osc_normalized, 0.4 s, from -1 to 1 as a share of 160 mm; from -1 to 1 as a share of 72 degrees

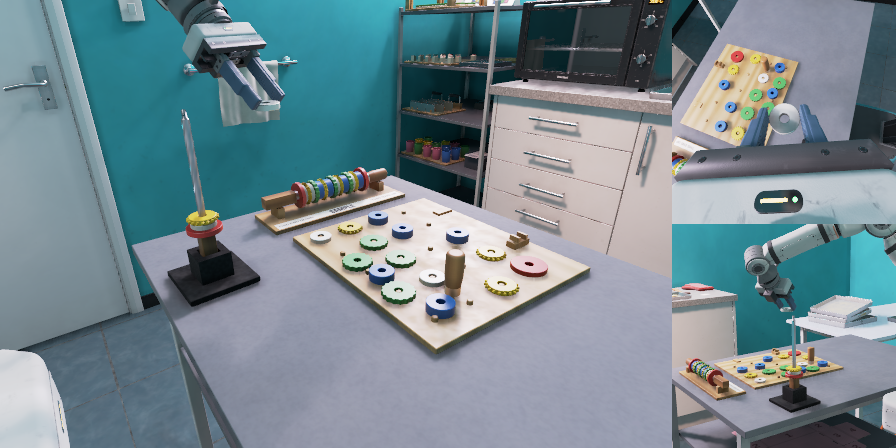R 519 270 298, 25 -66 -71, -93 -36 -1, 41. Base. Camera 227 -328 389, 51 75 -42, 81 -58 -4

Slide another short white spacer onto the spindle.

[-0.506, 0.247, 0.075, 0.000, -0.005, -0.019, 0.43, 0.000, 0.000, 0.000]
